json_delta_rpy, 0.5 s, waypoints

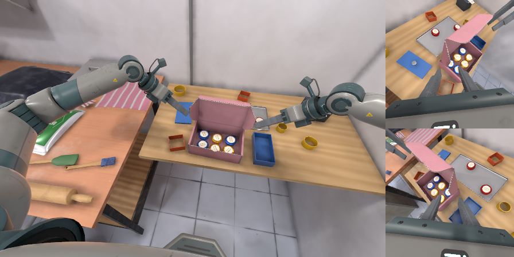R 603 -189 202, 27 52 -81, 58 -76 -30, 54. L 624 148 202, 19 -56 -81, -68 -67 31, 55. Base. Head 10 51. Camera 130 13 709, 62 11 -78, 17 -98 0

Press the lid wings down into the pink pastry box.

{"right": {"position": {"x": 34.4, "y": -1.0, "z": 13.9}, "rotation": {"roll": 16.5, "pitch": 49.9, "yaw": -12.6}, "grip": 0.51}, "left": {"position": {"x": 35.2, "y": -2.7, "z": 13.7}, "rotation": {"roll": -6.8, "pitch": 51.1, "yaw": 16.5}, "grip": 0.52}, "base": {"forward": 0.2, "left": 0.0, "turn_left": 0.0}}
